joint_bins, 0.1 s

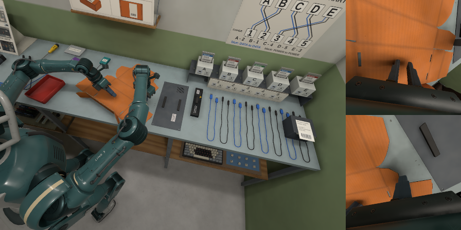R joints 108 11 -111 54 -66 87 37, 590 -98 42, 0 0 -100, 3 -100 0, 0. L joints 86 40 -79 99 -87 71 -125, 509 83 21, 19 -43 -88, -9 -90 42, 20. Torso joints 248. Base. Camera 210 -493 779, 45 25 -86, 59 -81 8

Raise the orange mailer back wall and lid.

129 124 129 123 129 131 127 2 128 128 128 128 128 128 128 47 128 128 128 128
